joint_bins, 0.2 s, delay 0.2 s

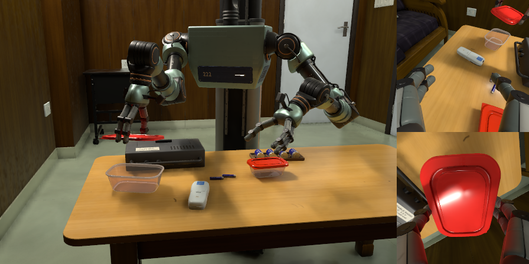R joints 54 -18 68 -20 -112 2, 657 -115 161, 18 -9 -98, 98 5 17, 111, tips 0 -65 146, 12 62 147, -12 63 147. L joints 2 42 121 64 -61 71, 541 237 146, 63 -53 -56, -64 -77 0, 106, tips 0 62 145, 12 -61 147, -12 -61 147. Torso joints 304. Base. Camera 1520 406 420, -91 -34 -24, -35 94 0

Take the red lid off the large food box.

128 128 129 128 128 128 193 128 128 128 128 128 128 128 128 128 128 128 128 128 128 128 215 128 128 128 128 128 128 128 128 128 128 109 134 139
